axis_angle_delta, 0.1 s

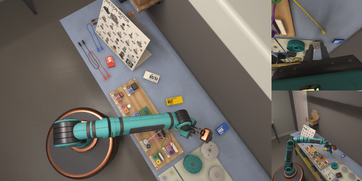R 522 -629 122, 2 -53 -85, 100 5 -1, 24. Base. Camera 328 -370 1268, 18 14 -97, 57 -82 -1

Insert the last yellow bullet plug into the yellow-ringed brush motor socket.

position: 2.7 -3.7 -2.3; rotation: -0.68 -0.14 0.72 20.2
base: 0.0 0.0 0.0
